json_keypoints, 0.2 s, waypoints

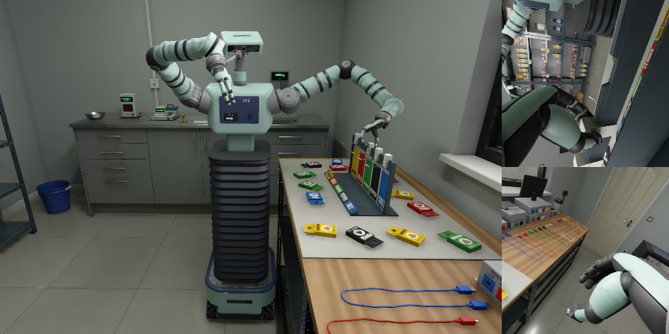R 565 12 431, 2 34 -94, 100 0 2, 34, tips 12 16 104, 18 63 105, 3 63 105. L 286 563 217, 58 -5 -81, 2 100 -5, 20, tips 12 -22 104, 17 -55 105, 3 -55 105. Base. Camera 1501 96 538, -94 -3 -33, -3 100 0
{"right": {"points": [562.8, -29.5, 544.0, 538.1, 11.6, 430.6, 592.6, 11.8, 431.9], "thumb": [12.3, 15.9, 104.3], "index": [17.6, 62.7, 105.0], "middle": [3.2, 63.2, 105.0]}, "left": {"points": [216.3, 569.4, 314.3, 286.6, 583.2, 215.9, 285.9, 543.4, 218.0], "thumb": [11.8, -22.4, 104.4], "index": [16.8, -54.5, 105.5], "middle": [2.8, -55.1, 104.7]}, "base": [0.0, 0.0, 0.000]}

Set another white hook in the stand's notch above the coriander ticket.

{"right": {"points": [562.7, -29.2, 544.0, 538.2, 11.9, 430.6, 592.6, 12.1, 432.0], "thumb": [12.4, 15.6, 104.3], "index": [17.6, 62.4, 105.0], "middle": [3.2, 63.3, 105.0]}, "left": {"points": [216.5, 569.5, 314.2, 286.7, 588.7, 215.6, 286.0, 538.0, 218.2], "thumb": [12.3, -16.4, 104.4], "index": [16.8, -62.1, 105.5], "middle": [2.8, -61.6, 104.7]}}
